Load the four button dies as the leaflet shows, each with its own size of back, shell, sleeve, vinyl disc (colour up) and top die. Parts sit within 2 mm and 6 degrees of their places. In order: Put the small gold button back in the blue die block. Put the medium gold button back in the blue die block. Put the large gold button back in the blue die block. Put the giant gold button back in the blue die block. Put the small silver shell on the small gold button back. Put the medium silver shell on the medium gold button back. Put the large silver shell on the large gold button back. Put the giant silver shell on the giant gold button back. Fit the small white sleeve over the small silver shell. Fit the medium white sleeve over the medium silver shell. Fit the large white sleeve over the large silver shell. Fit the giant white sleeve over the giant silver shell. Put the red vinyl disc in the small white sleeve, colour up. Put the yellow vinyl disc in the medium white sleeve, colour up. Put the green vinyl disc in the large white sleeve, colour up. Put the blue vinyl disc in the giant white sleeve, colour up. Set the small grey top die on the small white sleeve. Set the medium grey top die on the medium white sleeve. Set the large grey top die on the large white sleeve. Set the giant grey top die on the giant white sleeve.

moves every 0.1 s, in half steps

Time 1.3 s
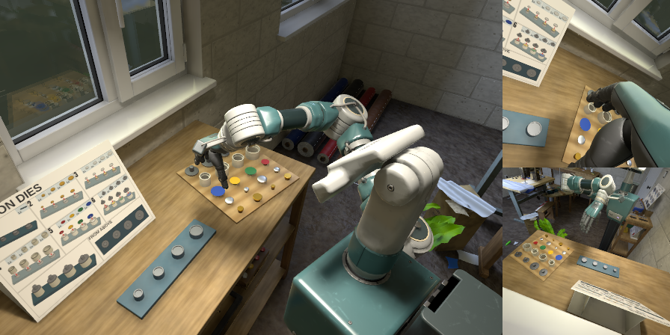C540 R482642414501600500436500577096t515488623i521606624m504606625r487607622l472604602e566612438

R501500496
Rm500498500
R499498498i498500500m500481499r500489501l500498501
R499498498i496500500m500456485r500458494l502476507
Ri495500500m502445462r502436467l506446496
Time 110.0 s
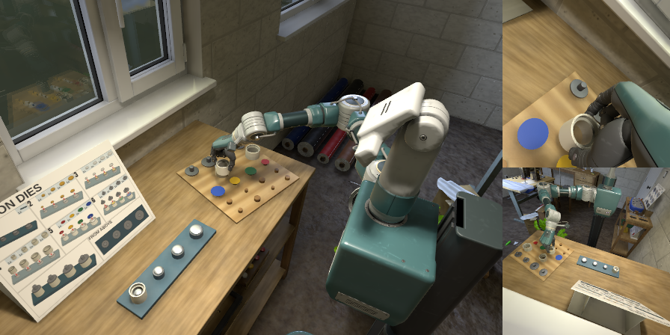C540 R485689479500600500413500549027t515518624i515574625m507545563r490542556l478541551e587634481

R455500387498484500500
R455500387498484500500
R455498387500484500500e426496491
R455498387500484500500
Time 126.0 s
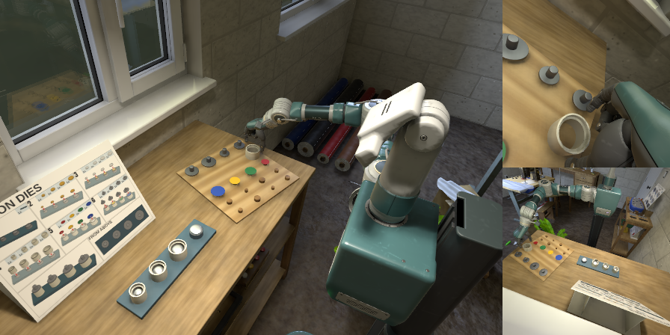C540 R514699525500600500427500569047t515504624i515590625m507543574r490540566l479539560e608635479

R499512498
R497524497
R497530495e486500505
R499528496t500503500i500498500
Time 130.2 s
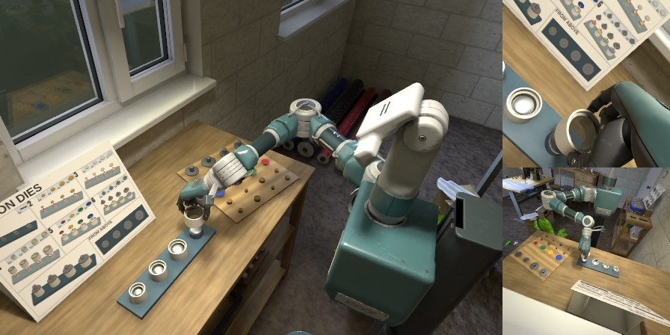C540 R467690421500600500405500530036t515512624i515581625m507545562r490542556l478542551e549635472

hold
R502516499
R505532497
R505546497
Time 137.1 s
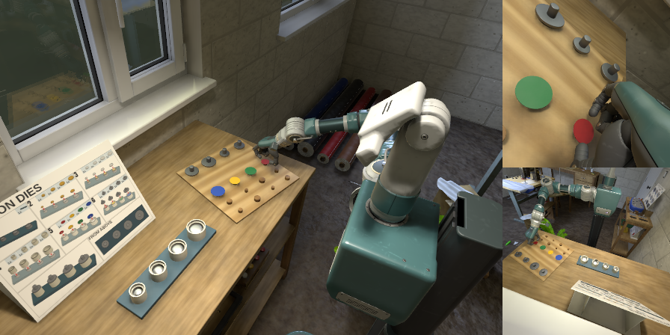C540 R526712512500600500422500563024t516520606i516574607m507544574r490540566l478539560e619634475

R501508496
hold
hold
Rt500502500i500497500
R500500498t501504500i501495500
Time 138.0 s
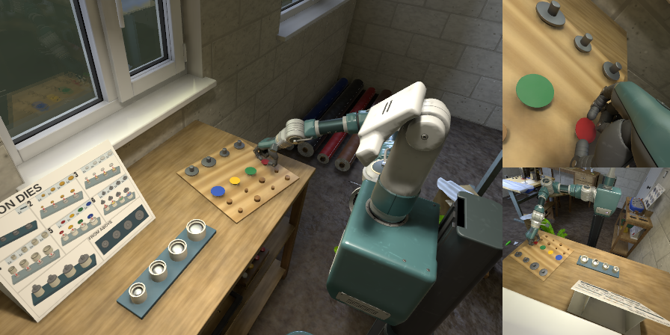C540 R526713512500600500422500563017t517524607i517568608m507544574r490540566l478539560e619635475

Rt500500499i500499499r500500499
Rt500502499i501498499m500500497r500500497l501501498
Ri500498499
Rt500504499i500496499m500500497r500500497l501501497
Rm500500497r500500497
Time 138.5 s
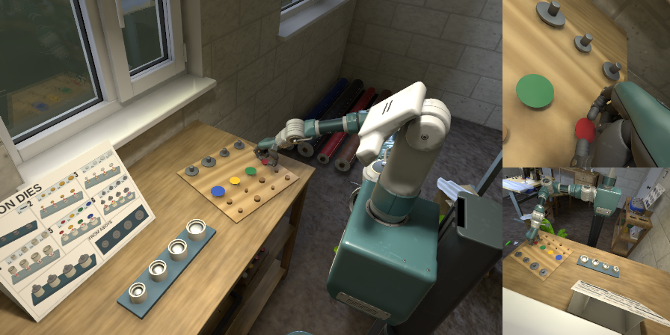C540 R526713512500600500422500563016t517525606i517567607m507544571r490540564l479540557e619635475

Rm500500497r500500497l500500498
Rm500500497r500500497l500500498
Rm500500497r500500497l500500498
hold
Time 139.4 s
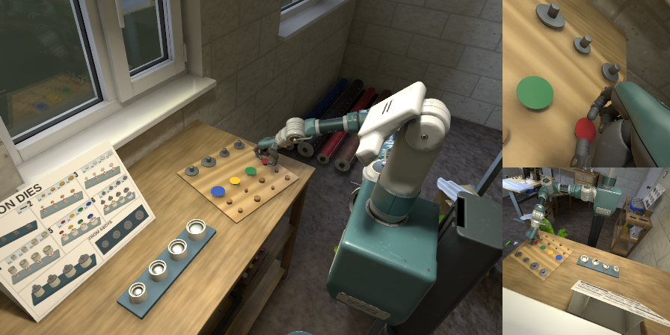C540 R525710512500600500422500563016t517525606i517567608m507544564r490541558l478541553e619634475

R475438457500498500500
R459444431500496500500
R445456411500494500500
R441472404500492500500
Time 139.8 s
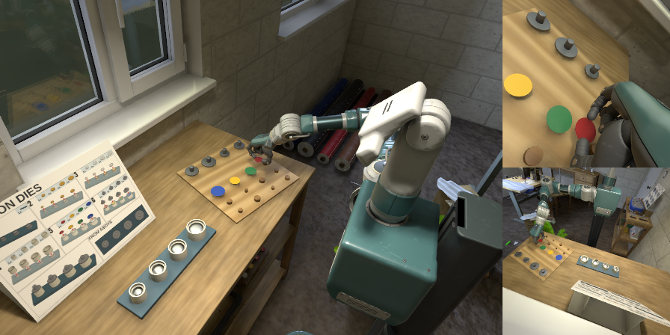C540 R517700498500600500420500561016t517525606i517568608m507545564r490542558l478541553e618634476

R440484399500490500500
R440492399500488500500
R440496397498486500500
R438498397498486500500e432508517
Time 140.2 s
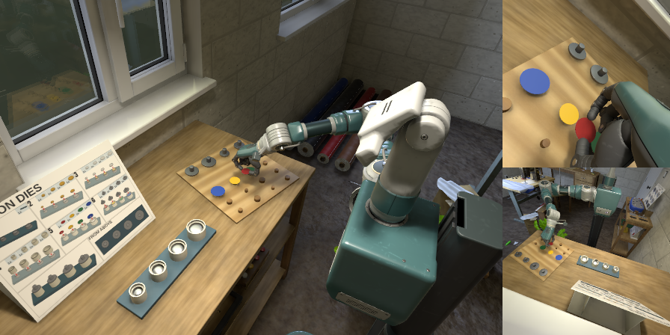C540 R505699478501600500415501553016t517525606i517568608m507545564r490542558l478541553e608636479

R438498397500486502500e429508514
R438498399500486502500e422510510
R440500399500486500500e414514506
R440500397500486500500e409512503
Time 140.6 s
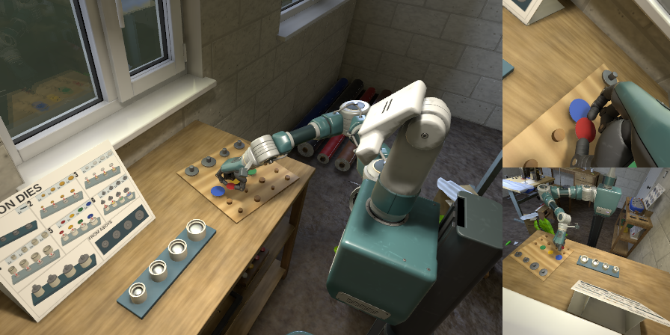C540 R493699460500600500411500546016t517525606i517568608m507545564r490542558l478541553e591638481

R440498397500486500500e408512499
R440498397500486500500e403512491
R440498399500486502500
R440498399500486502500
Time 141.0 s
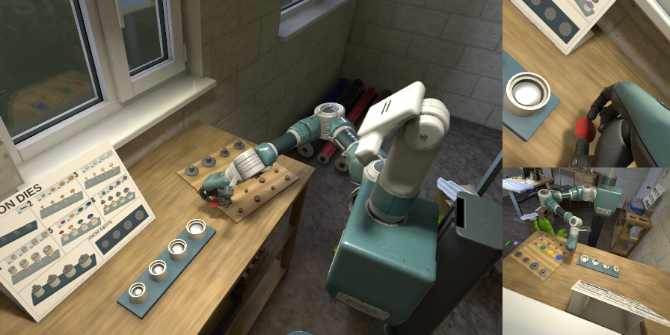C540 R481699440500600500407500537016t517525606i517568608m507545564r490542558l478541553e571641479

R440498399500486500500
R440498399500486500500
R440498397500486500500
R442498398500486502500
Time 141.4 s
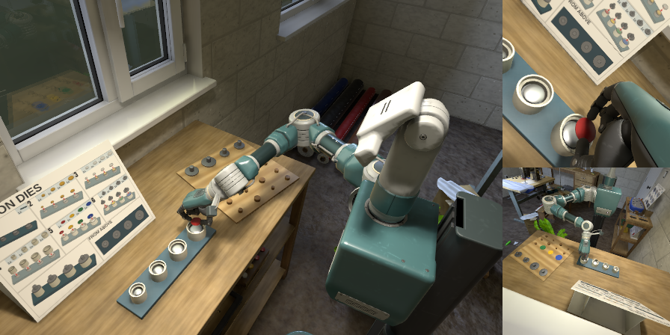C540 R468699420501600500404501527016t517525606i517568608m507545564r490542558l478541553e550644472

R442498400500486502500
R440500399500486502500
R440500399500486500500
R440498397500486500500
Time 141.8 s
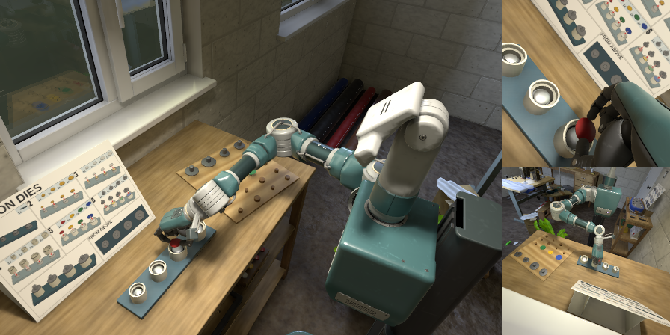C540 R454699397501600500401501517016t517525606i517568608m507545564r490542558l478541553e532645460

R442498400500486502500
R442498400500488502500
R441500402500490502500
R443498402500494502500
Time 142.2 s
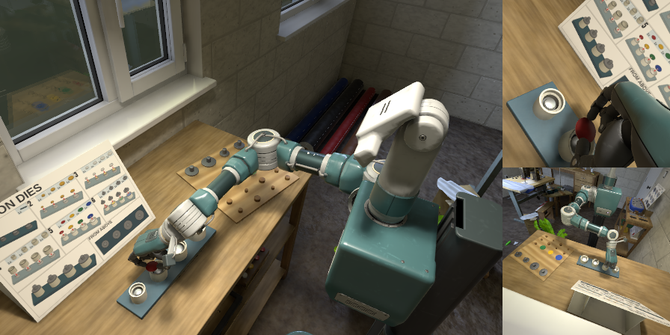C540 R442699377500600500400500509016t517525606i517568608m507545564r490542558l478541553e518646444

R452500419500496502500
R465498438
R481500467500498500500
hold
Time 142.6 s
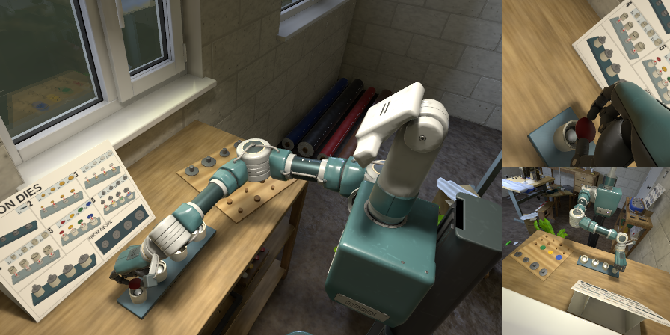C540 R436699366501600500400501507016t517525606i517568608m507545564r490542558l478541553e511645431

hold
R502498500500500502500
R502502499t499502499i501495498
R502514499
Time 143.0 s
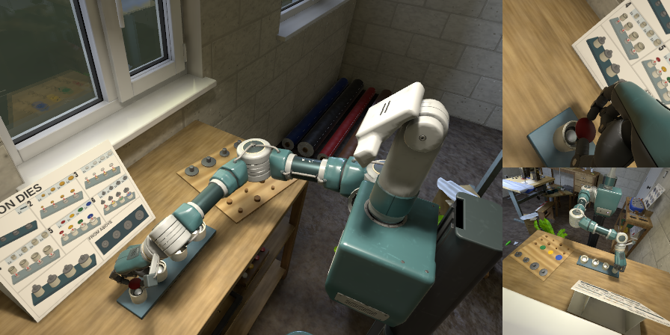C540 R436699366500600499400500507016t517525607i517568608m507545564r490542558l478541553e511646431

R502526499
R502528499
R503522497
R502514499
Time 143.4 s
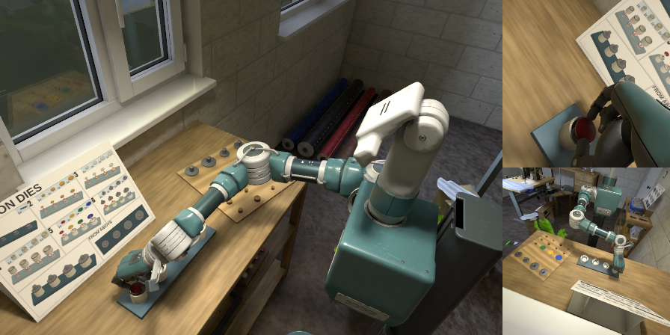C540 R436704366500600499400500507016t516525607i517567608m507545564r490542558l478541553e511648431

R500510498
hold
hold
hold
R503498497t500501499i500497499
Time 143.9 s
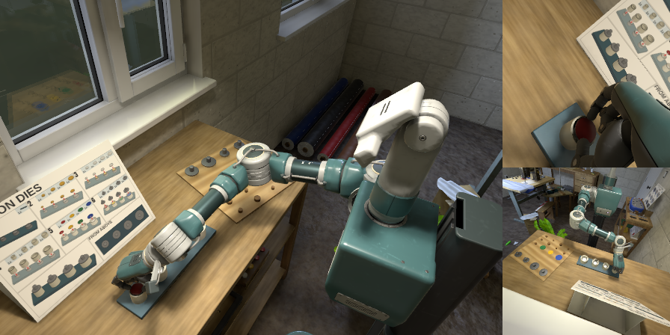C540 R436705366500600499400500507016t516525607i517567608m507545564r490542558l478541553e511649431

Rt500499500i500499500
Ri500501500
Rt500498500i500502500
Rt500497500i500503500
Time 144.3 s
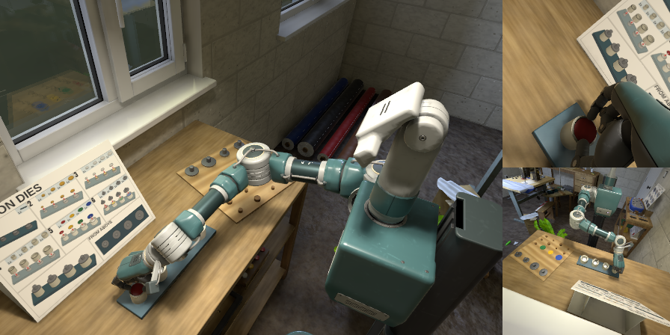C540 R436705366500600499400500507018t516524607i517568608m507545564r490542558l478541553e511649431

Rt499494500i499507500m500499503r500500502l500500502
Rm500500506r500498503
Rt500497500m500500506r500499506l501497503
R502496500i500502500m500500506l501498503
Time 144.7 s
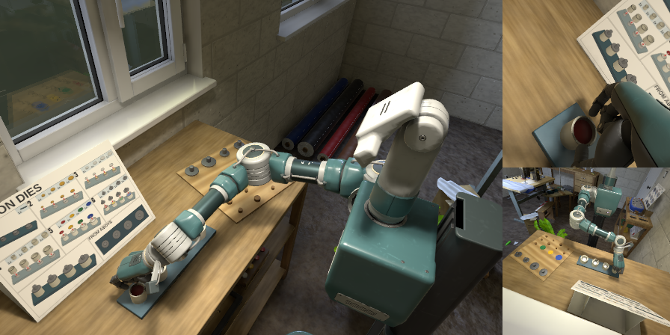C540 R436705366500600499400500507026t516519607i516574608m507544568r490541560l478541554e511649431

R509482513t500498500i499502500m500499505r500500504l500500503
R517470531500502500500i500502500l500500503
R532470563500504500500r500500502
R547480589500506500500
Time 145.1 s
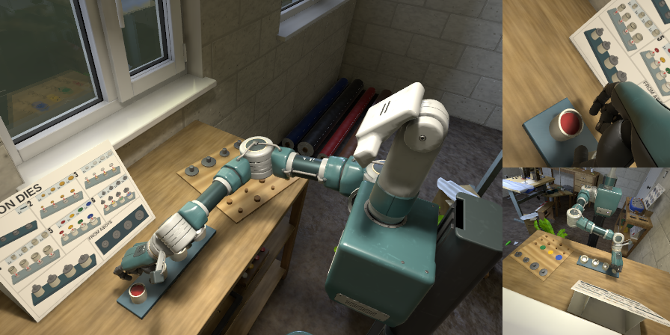C540 R439700372500600499400500508029t516517607i516577608m507543574r490540565l479539559e514646437

R556488604500508500500l500500501
R557494604500510498500
R557496604500512498500
R556498604502512499500
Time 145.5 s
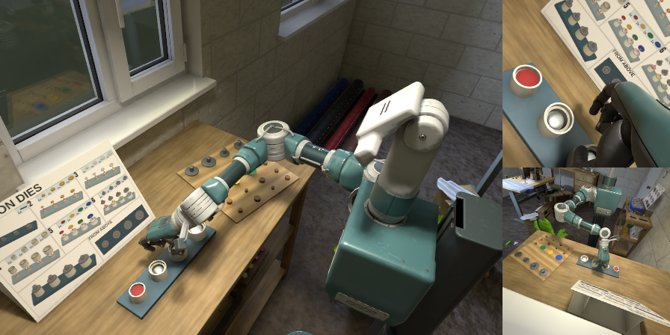C540 R450699394500600499401500515029t516517607i516577608m507543574r490540566l478539559e527644455

R556500604502512499500
R556500604500514498500
R556500604500514500500
R556498604500512500500
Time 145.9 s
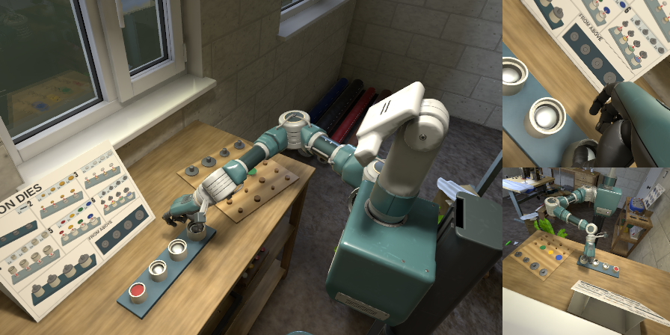C540 R462699416500600500403500524029t516517607i516577608m507543574r490540566l478539559e544643469

R556500604502512499500
R556498604502514499500
R556500604500514498500
R557498604500512500500
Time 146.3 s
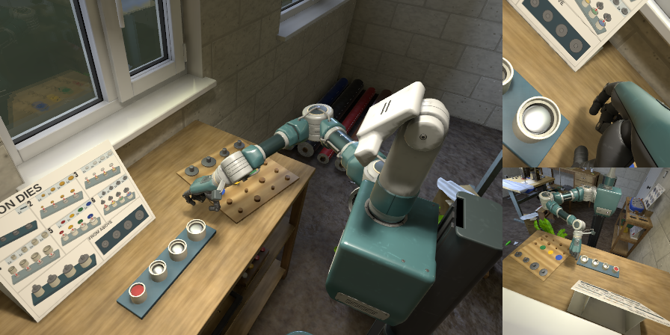C540 R471698435500600500405500532029t516517607i516577608m507543574r490540566l478539559e564641478

R557500604500512500500
R556500604502512499500
R556500604502514499500
R556502604500514500500
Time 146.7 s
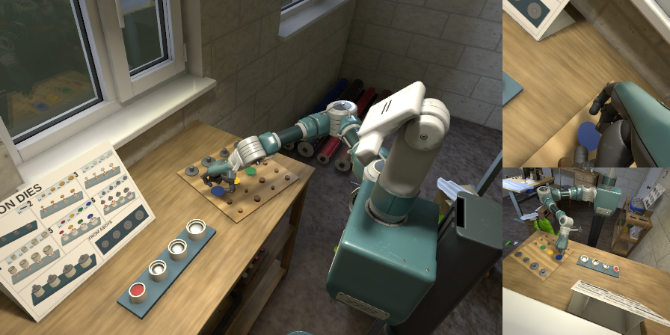C540 R484699459500600500409500541029t516517607i516577608m507543574r490540566l478539559e583639481

R556508604500512500500
R553512599500508498500
R543520578502506499500
R532526555
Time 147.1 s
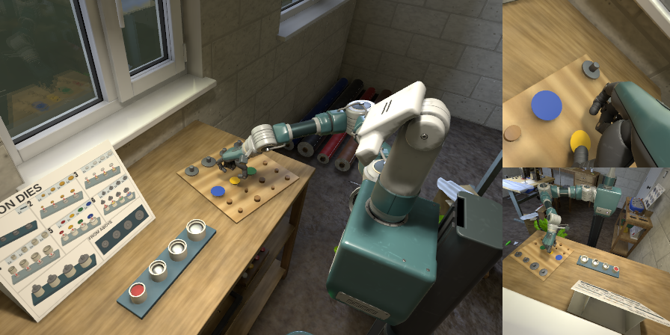C540 R494700477501600500411501547029t516517607i516577608m507543574r490540566l478539559e597638481

R516520526
R506506508
hold
hold
R500498498
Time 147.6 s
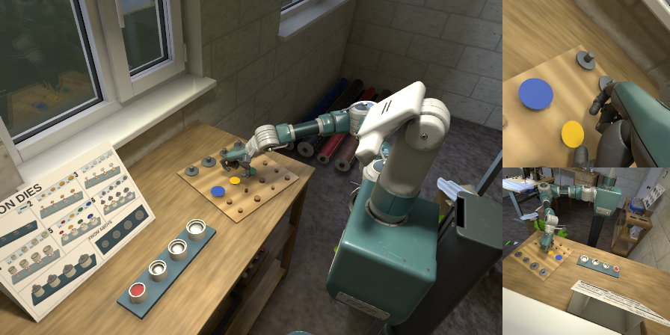C540 R497704483500600501412500547029t516517607i516577608m507543574r490540566l478539559e599638480

R500502498
R499514498
R499528498498502501500
R499534498
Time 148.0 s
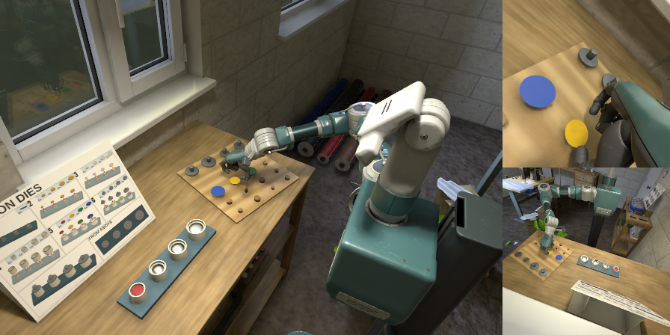C540 R496708483500600500412500548029t516517607i516577608m507543574r490540566l478539559e598639480

R500532498
R501524496
R501516496
R501508496
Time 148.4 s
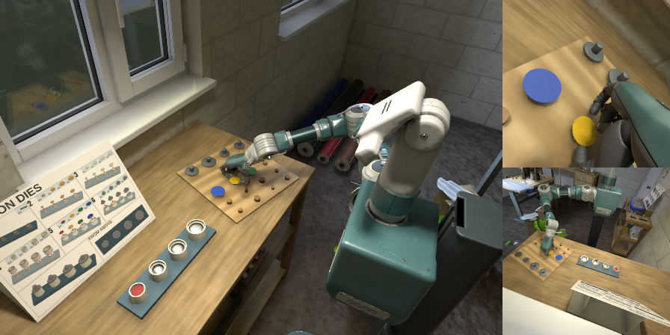C540 R496712483500600499412500548029t516517607i516577608m507543574r490540566l478539559e597640480

hold
hold
Rt500502500i500497500
Rt501505500i500495500
R500500498i500495500
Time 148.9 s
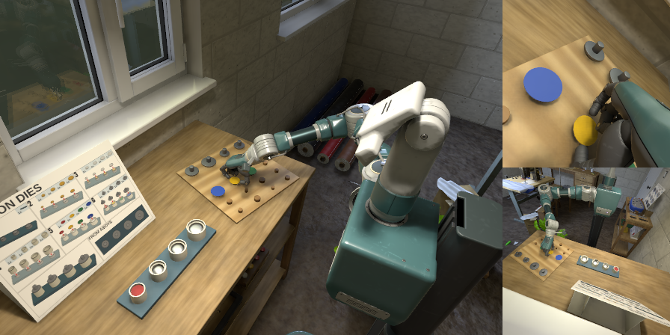C540 R496713483500600499412500548026t516518607i516574608m507543574r490540566l478539559e597641480

Rt501504500i501495500
Ri501495500
Rt500498500i500499500
Rt500500499i500498499m500500499r500500499l500500499
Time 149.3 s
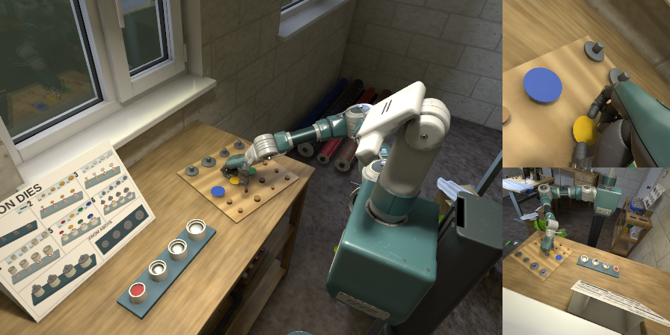C540 R496713483500600499412500548022t517521607i517570608m507543574r490540566l478539559e597641480

Rt500502499i500497499m500500497r500500497l501500497
hold
Rt500504499i500496499m500500497r500500497
Rt500504499m500500497r500500497l500500498
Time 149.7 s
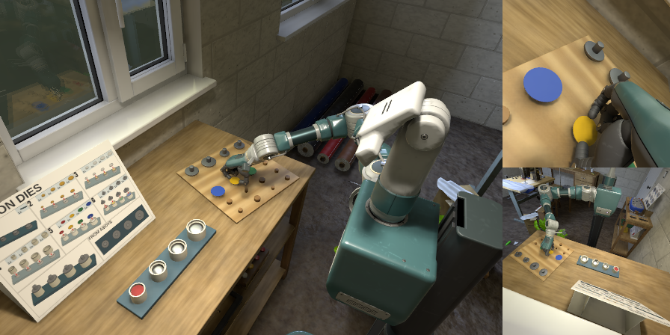C540 R496713483500600499412500548021t517521606i517570608m507543571r490540563l479539557e597641480

Ri501495499m500500497l500500498
Rm500500497r500500497l500501498
hold
Rm500500497r499501498l500501498
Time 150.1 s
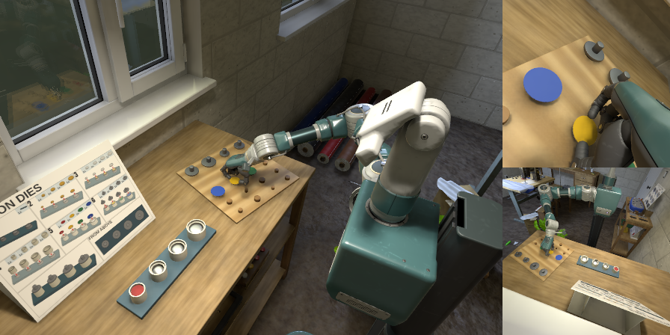C540 R496713483500600500412500548020t517522607i517570608m507544567r491540559l479540554e597641480

hold
hold
Rm500501499r500501499l500501499
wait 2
R499476494
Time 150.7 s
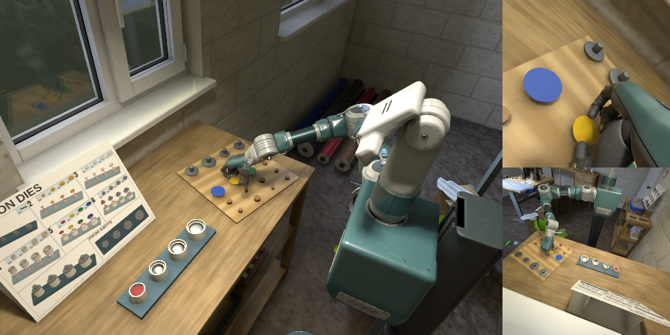C540 R496713483500600499412500548021t517522607i517570608m507544565r490542558l478541552e597641480

R494454484500498500500
R478438456500496500500
R464442426500494500500t500503499i500496499r500501499e466490504
R452458406500490500500t500503500i500497500e443490505
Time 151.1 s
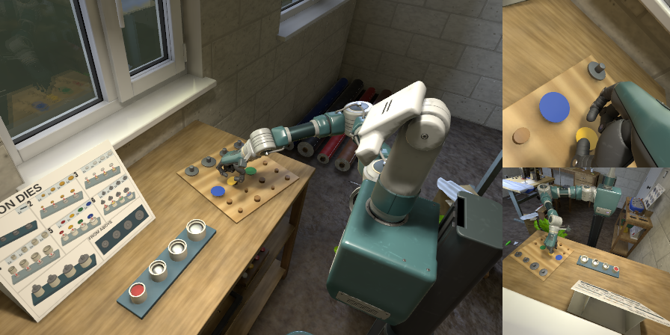C540 R491701473500600499411500545014t517526605i518564606m507545565r490542557l478541552e594639481

R451472402502488500500t501503501i500497501m499499510r500498508l501498507e437496504
R469488433t501503501i500497501r500498509e457506500
Rt500504501i500496501
Rt500504500i500495500
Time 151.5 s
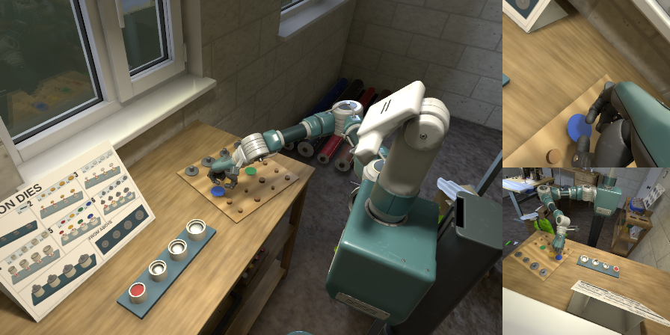C540 R486699462500600500409500541007t517530607i518561608m506543574r490540566l479539559e585639481

R502500500t500504500i501495500
Rt500504500i500495500
Ri500495500
Rt500503500i500495500
